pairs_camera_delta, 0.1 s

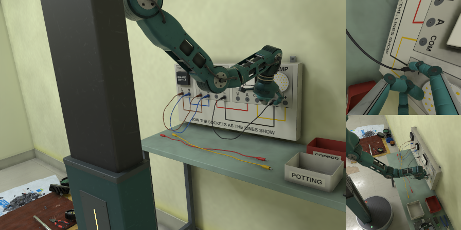R 409 -51 1244, 39 48 78, 57 -79 20, 33, tips 0 30 106, 19 11 152, -19 11 153. Base. Camera 1357, -9 -96 -26

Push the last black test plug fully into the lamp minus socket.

position x=-1 y=+2 z=+0 grip=-1 thumb thumb_x=+0 thumb_y=+0 thumb_z=+0 index index_x=+0 index_y=+0 index_z=+0 middle middle_x=+0 middle_y=+0 middle_z=+0 | base forward=+0 left=+0 turn_left=+0.0
